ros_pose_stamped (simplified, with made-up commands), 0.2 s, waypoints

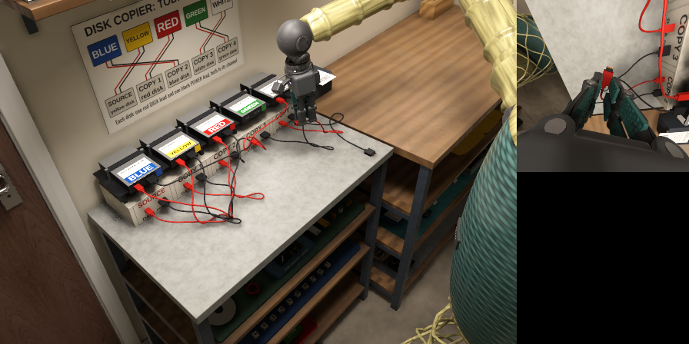R 596 -368 168, -9 -7 -99, 62 -79 0, 14. Camera 310 626 861, 31 -69 -65, -93 -35 -7
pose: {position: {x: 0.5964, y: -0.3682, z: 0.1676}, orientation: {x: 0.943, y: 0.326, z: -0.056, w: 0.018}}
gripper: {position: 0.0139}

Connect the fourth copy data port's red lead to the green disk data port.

pose: {position: {x: 0.6357, y: -0.3606, z: 0.1704}, orientation: {x: 0.992, y: 0.110, z: -0.055, w: 0.006}}
gripper: {position: 0.0001}
